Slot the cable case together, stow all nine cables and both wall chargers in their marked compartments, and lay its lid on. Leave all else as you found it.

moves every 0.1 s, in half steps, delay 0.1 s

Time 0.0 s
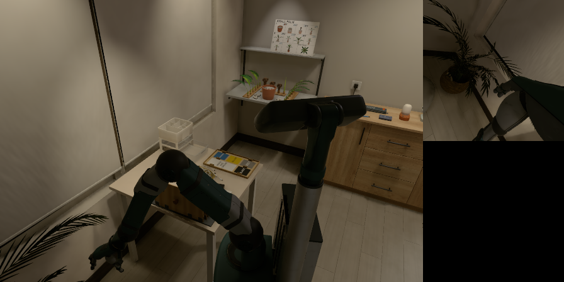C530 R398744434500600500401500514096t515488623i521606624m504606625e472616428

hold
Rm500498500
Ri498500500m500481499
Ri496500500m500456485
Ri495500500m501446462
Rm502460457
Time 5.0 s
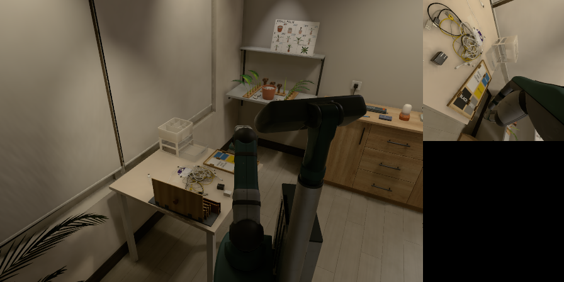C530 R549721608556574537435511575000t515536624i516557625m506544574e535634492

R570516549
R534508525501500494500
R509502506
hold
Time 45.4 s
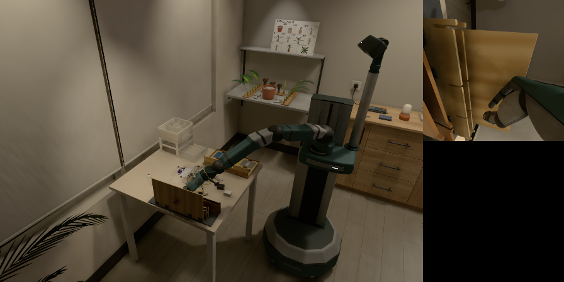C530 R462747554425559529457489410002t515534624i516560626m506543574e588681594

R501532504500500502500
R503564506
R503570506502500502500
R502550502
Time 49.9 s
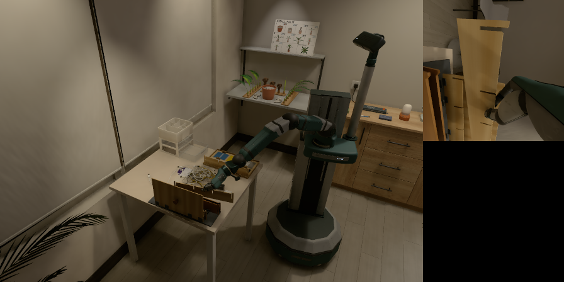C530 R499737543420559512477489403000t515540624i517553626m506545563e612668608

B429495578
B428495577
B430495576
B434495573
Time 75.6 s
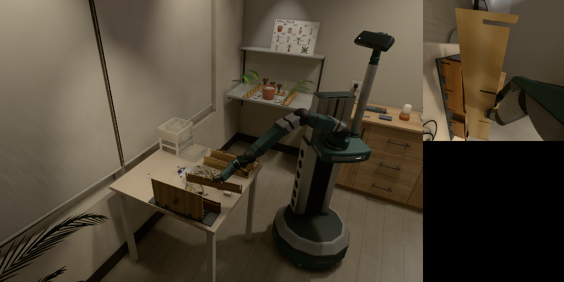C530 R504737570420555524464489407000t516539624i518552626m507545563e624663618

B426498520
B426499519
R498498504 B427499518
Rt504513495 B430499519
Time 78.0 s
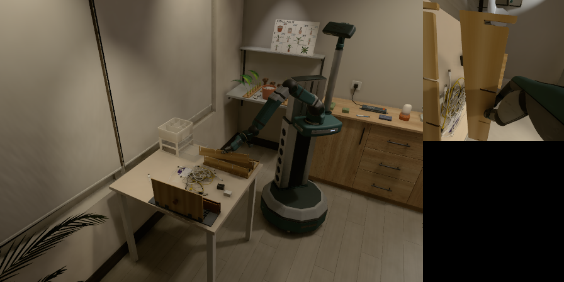C530 R521738642418554517471486405000t516539624i518552626m507545563e625647689

R557508603497512501500
R555508602497514501500
R555508602497514501500
R554510599499514502500
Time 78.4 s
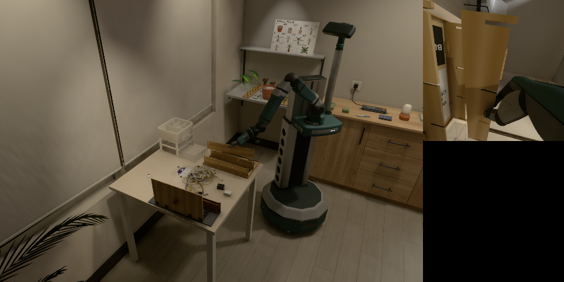C530 R533740662419554523463483409000t516539624i518552626m507545563e629639697

R554512596499514502500
R545524584499514502500
R533538565499510502500
R516552538500506500500
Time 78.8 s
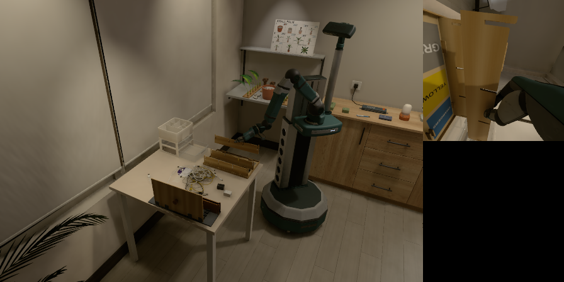C530 R545744682421553530454481413000t516539624i518552626m507545563e630637703

R507558519
R501558505500502500500
R501552503
R500534500
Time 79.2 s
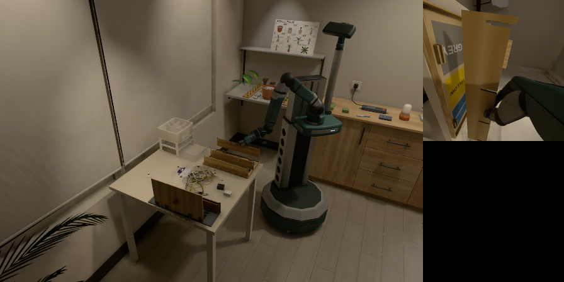C530 R547754685421553531453481414000t516539624i518552626m507545563e624643702

R500514500
hold
hold
hold
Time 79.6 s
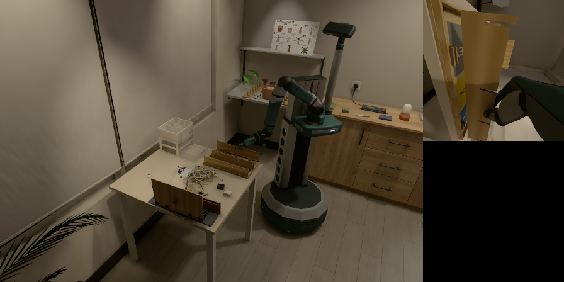C530 R547758686421553531453481414000t516539624i518552626m507545563e621647701

hold
hold
R500498500
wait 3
R502506501505498496500
R503512502510498495500
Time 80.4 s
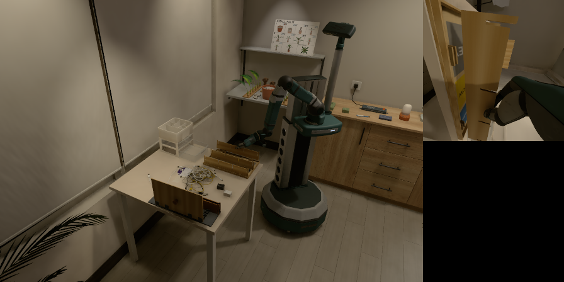C530 R547759686422554532453482414000t516539624i518552626m507545563e621647702

R502514501
R501512498
R501510498500500500500
R501506498
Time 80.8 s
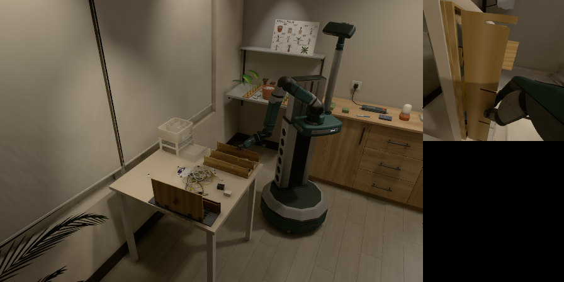C530 R547761686422554533453486413000t516539624i518552626m507545563e620648701

R499504497
R497504493500498500500
R496502491
R495502490
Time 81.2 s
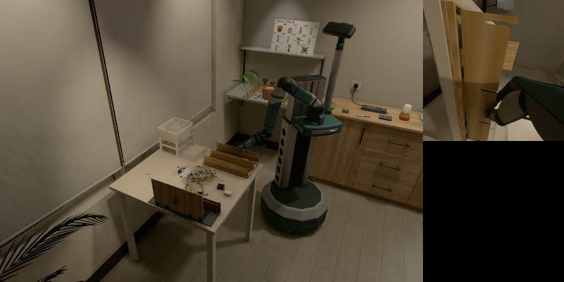C530 R547762685422553532454486412000t516539624i518552626m507545563e620649701

R495502492
R495502492
R497502493500498500500
hold
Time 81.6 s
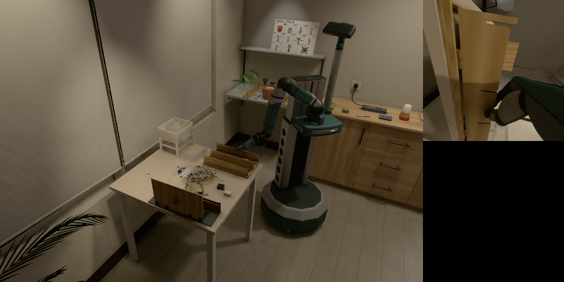C530 R546762683422554532455486412000t515539624i518552626m507545563e620649700

R500500500500500500500
R503500507
R505502510500502500500
R505502510
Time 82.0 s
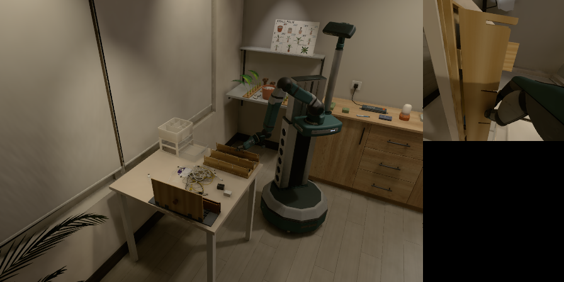C530 R546762684422553532455486412000t515539624i518553626m507545563e620649700

R505504508
R501504505
hold
Rt506513495i501487495
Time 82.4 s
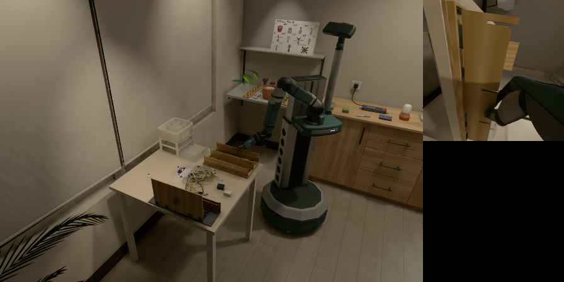C530 R547762685422553532454486412000t515539624i518553626m507545563e620649701

hold
R499504502
R499502502
R499490502
R499478502
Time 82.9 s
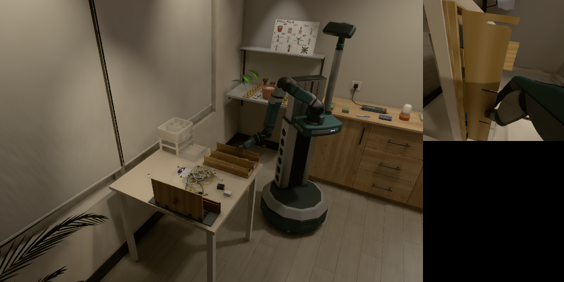C530 R547762685422553533454486412000t516539624i516553626m507545563e620649701

R500478500500500500500
Rt502512495
hold
hold
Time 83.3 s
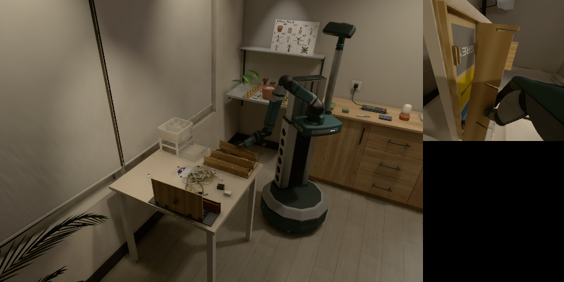C530 R547759685422554533454486412000t519539624i516553626m507545563e622646701

R500472500
R500442500
R500426500t500512496
R500432500
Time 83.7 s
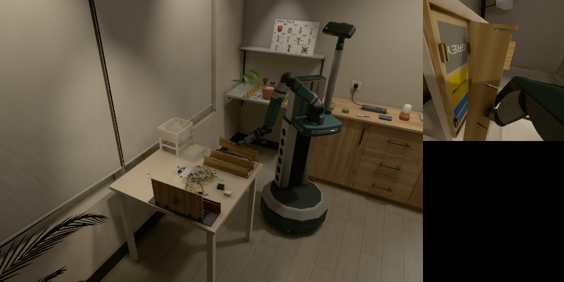C530 R547751685422553533454486412000t519539624i516553626m507545563e625642702

R500458500
R500484500
hold
hold
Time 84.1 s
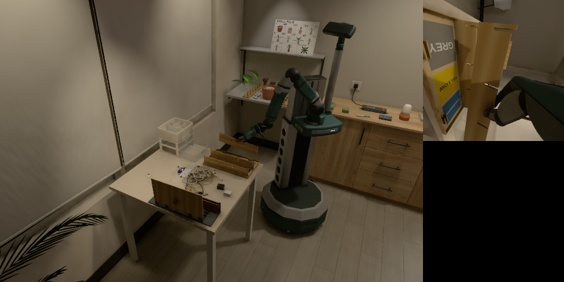C530 R547744685422553533454486412000t518539624i516553626m507545563e632635704

hold
Rt499512496
B495500499
B483500500
B467500500
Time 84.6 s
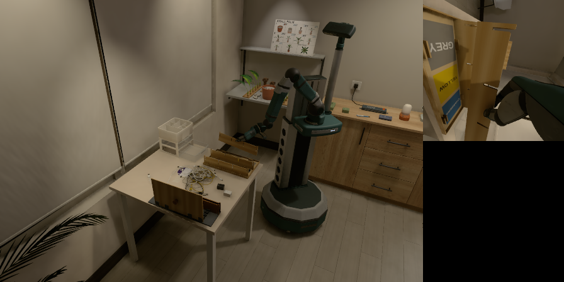C530 R546744686422553533454486412000t517539624i516553626m507545563e631635707

B456500501
B455500500
B463500500
B479500500
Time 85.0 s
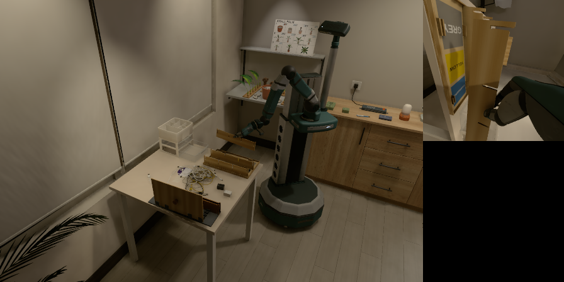C530 R543744701422554532454486412000t517539624i516553626m507545563e628635720

hold
hold
hold
hold
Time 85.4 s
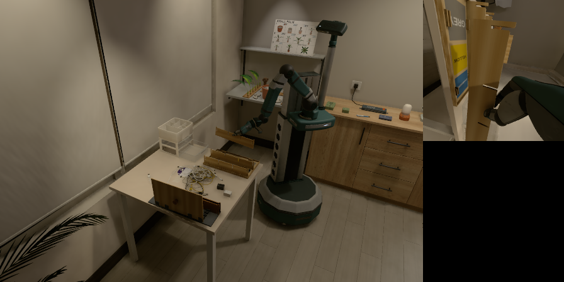C530 R542744706422553533454486412000t517539624i516553626m507545563e627635725

hold
Rt499512496i503486495
hold
hold
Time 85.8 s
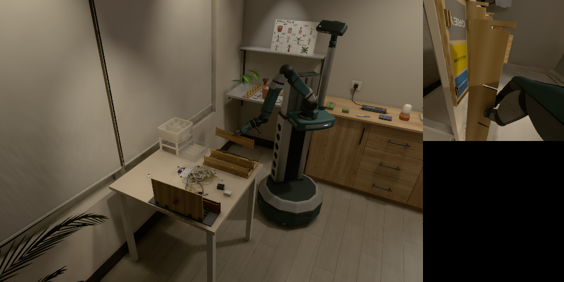C530 R542744706422553533454486412000t517539624i518553626m507545563e627635725

hold
R510496452513486494500
R521494408528470489500
R526502396531466488500
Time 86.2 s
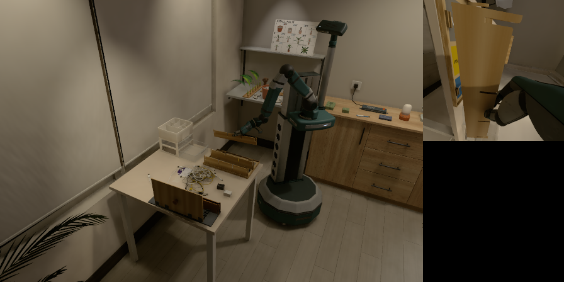C530 R543744700421554531459493409000t515539624i519552626m507545563e630633722

R522518415525472490500
R512540449514484492500
R506554475
R502560492500498500500t502513495
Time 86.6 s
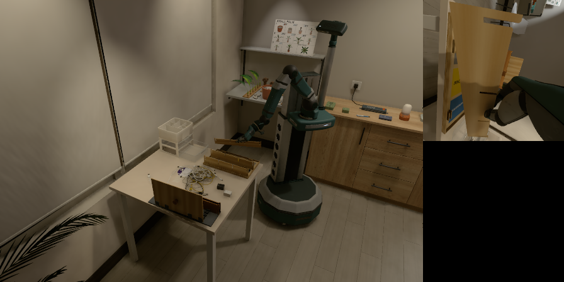C530 R547749686420554526475509404000t515539624i519552626m507545563e628637716

R502556497
R502536497
R501514498
hold
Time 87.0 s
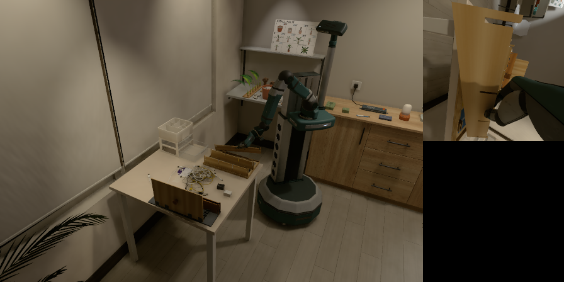C530 R547758685420554526475509404000t516539624i519552626m507545563e624642714

hold
R500472500
R500446500t503512496
R500430500
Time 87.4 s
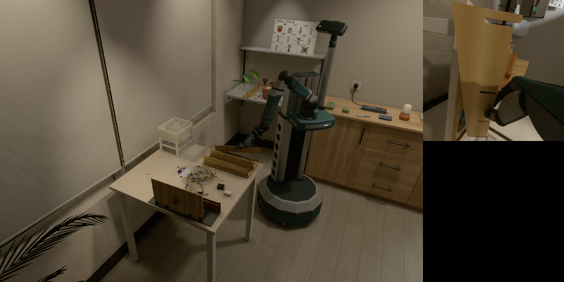C530 R546755685420554526475509404000t516539624i519552626m507545563e627639715

R502436501
R500458500
hold
hold
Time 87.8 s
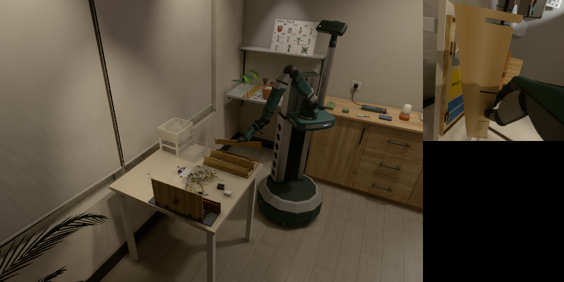C530 R547744685420554525475509404000t516539624i519552626m507545563e632633718

hold
hold
hold
B509500500
B525500500
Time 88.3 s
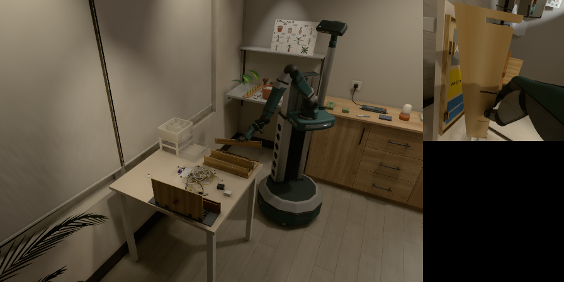C530 R547744685420554526475509404000t516539624i519552626m507545563e632633717

B541500501
Rt504513495 B550500501
B552500501
B547500501
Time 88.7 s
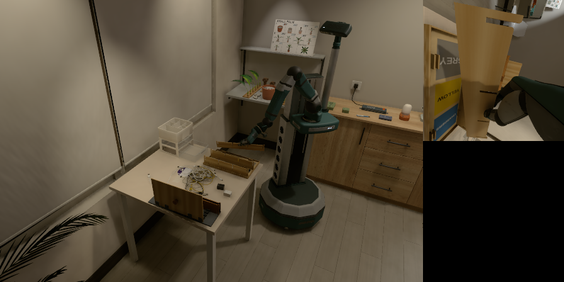C530 R551744668420554525475509403000t517539624i519552626m507545563e637633699

B534500501
B517500500
hold
hold
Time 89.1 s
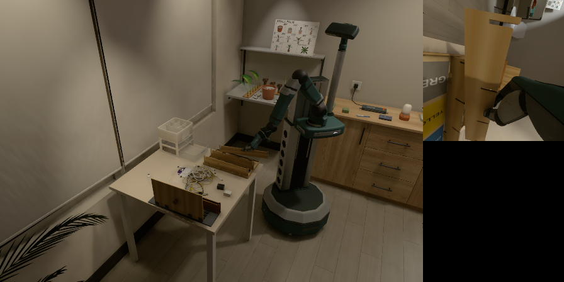C530 R553744656420554525475509403000t518539624i519552626m507545563e639633690

hold
hold
R493496542483516508500
R484494584464530516500
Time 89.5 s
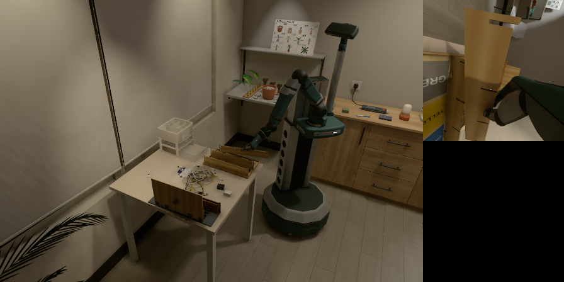C530 R553744657420554525475509403000t518539624i519552626m507545563e639633690

R480494605454536521500
R480496605455534524500
R485512589463528522500
R488532570473520516500
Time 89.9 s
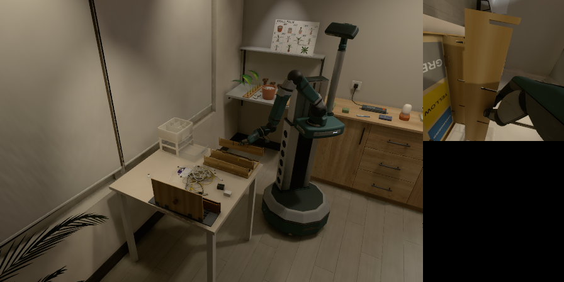C530 R549743677419551529454474415000t518539624i519552626m507545563e630638697

R492548540486512510500
R496554518
R499554506
R501550503
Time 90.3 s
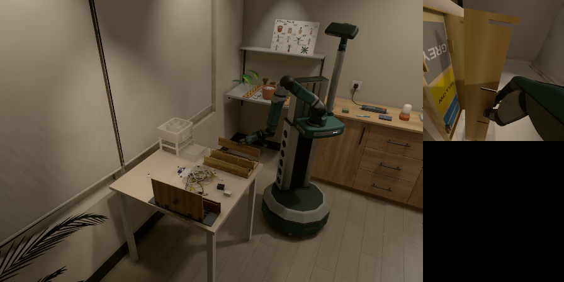C530 R548751684418549530450464421000t518539624i519552626m507545563e622646697

R500532500
hold
hold
hold
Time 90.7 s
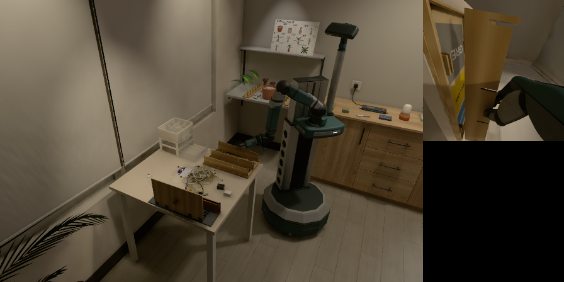C530 R548758684418548530450464421000t518539624i519552626m507545563e618653697

R500470500
R500440500
R500424500
R500430500
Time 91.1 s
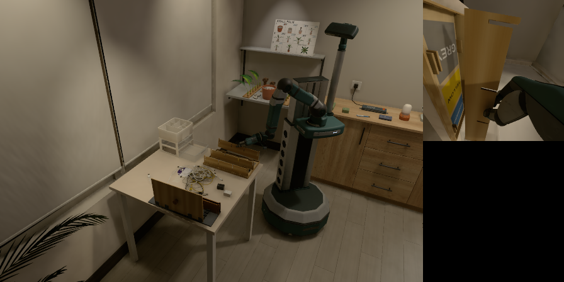C530 R548751684418548530450464421000t518539624i519552626m507545563e624644698

R500456500
hold
R500498500
hold
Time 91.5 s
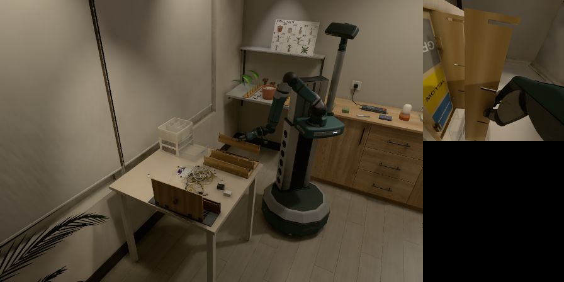C530 R548743684418548530450464421000t518539624i519552626m507545563e628640699

hold
B491500500
B478500500
R500500504 B469500500
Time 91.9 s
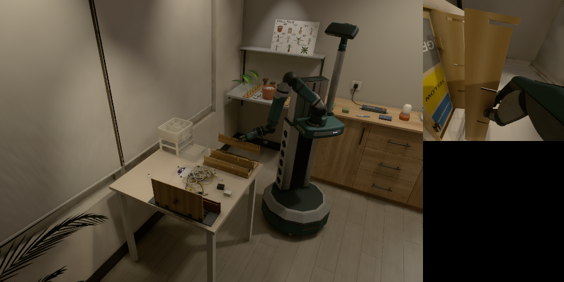C530 R548743685418548530450464421000t518539624i519552626m507545563e628640700

B472500499
B485500499
R501500494500500500500
hold
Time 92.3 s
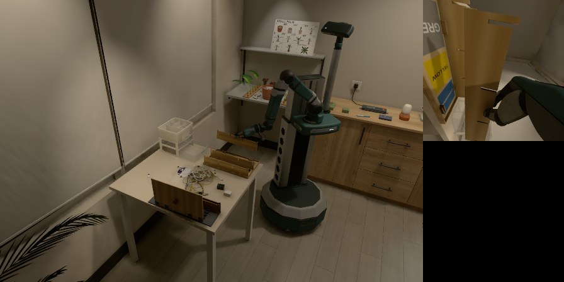C530 R545743696418548530450464421000t518539624i519552626m507545563e625640710

hold
hold
hold
R500500500t503512496i500486494
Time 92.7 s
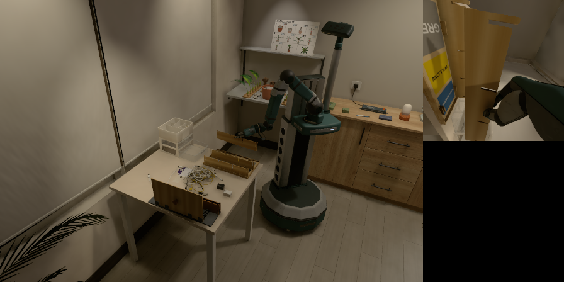C530 R545743695418548530450464422000t518539624i519552626m507545563e625640710

hold
hold
hold
R505496465516490493500
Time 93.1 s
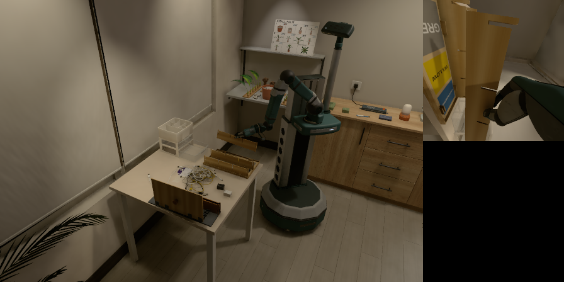C530 R545743695418548530450464422000t518538624i519552626m507545563e625640710

R509498435530480486500
R509516440526482488500
R505538468511490493500
R502550489
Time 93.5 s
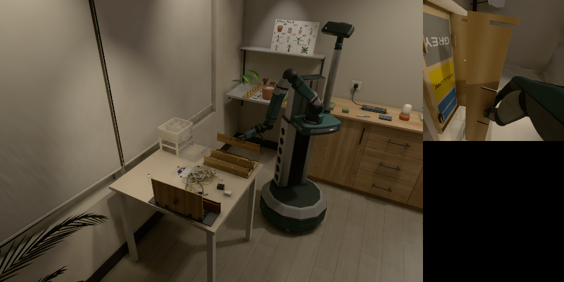C530 R547744686418549530456479413000t518538624i519552626m507545563e628638706

R501548494501498498500
R502548497
R500544500
R500530500
